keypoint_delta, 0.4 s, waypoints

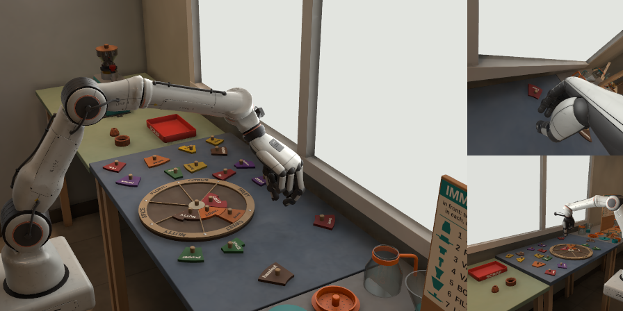R 128 834 1469, -1 100 1, 88 1 -48, 17, tips 21 47 177, 33 85 178, 9 86 178, -14 57 94, -31 56 84. Base. Camera 1696, -1 43 90, 100 1 0

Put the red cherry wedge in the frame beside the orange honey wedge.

R606520489501500506504500494t500500500i500500500m500501500r500500500l500500500 B500500500
